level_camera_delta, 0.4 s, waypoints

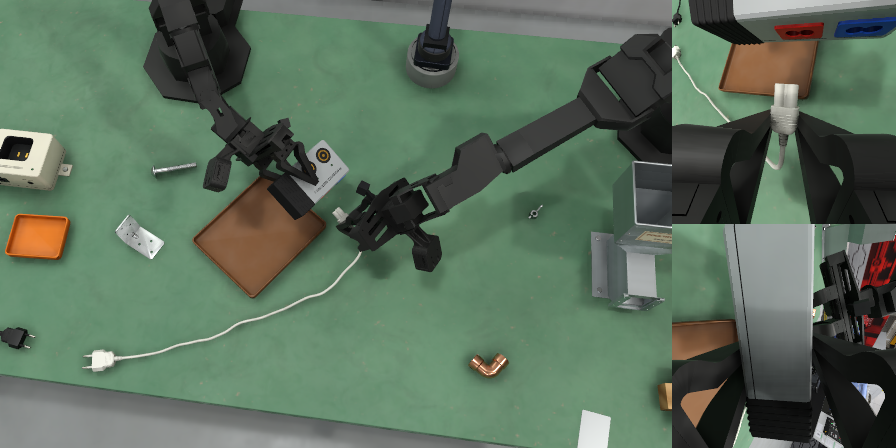R -78 925 443, 70 54 -47, 49 -84 -24, 41. L -11 972 384, -66 75 7, 51 38 77, 16. Camera 1055, -3 93 37, 100 3 0

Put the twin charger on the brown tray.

R498497503500500500490 L509511489500499499490
